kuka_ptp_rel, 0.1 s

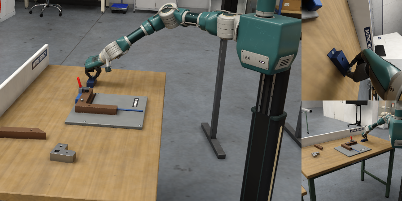R joints 84 89 -121 66 -140 37 -129, 336 -797 41, -32 -44 -84, 77 -64 5, 5, tips 15 31 124, 16 59 124, 6 43 70, -10 41 61, -22 39 56. Torso joints 797. Base. Camera 1593 1022 793, -63 -68 -37, -75 66 5

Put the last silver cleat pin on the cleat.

PTP_REL {A1 0.19, A2 0.26, A3 0.23, A4 0.29, A5 -0.03, A6 0.27, A7 -0.34}
GRIP(0.0)
SET_thumb({thumb_x 0.4, thumb_y 1.4, thumb_z -0.1})
